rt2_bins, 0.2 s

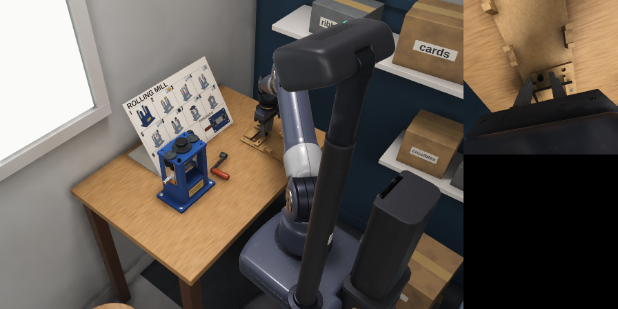R 521 -381 43, 0 0 -100, -8 100 0, 35. Base. Camera -315 681 1171, 51 -52 -68, -72 -69 0

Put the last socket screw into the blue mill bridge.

0 128 128 127 128 128 128 173 128 128 128
